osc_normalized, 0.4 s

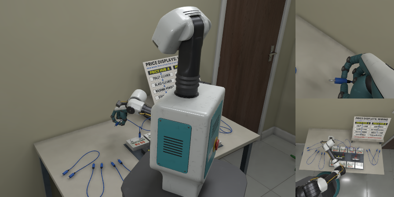R 486 -441 123, 11 14 -98, 91 -41 4, 0, tips 17 35 107, 24 55 108, 6 45 62, -10 43 56, -22 42 51. Base. Camera -216 695 899, 38 -82 -42, -90 -43 2

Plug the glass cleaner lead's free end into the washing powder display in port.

[-0.172, 0.092, 0.068, -0.243, 0.134, 0.343, 1.00, 0.000, 0.000, 0.000, 0.003, 0.002, 0.008, 0.000, 0.000, 0.000, 0.000, 0.000, 0.000, 0.000, 0.000, 0.000, 0.000, 0.000, 0.000]
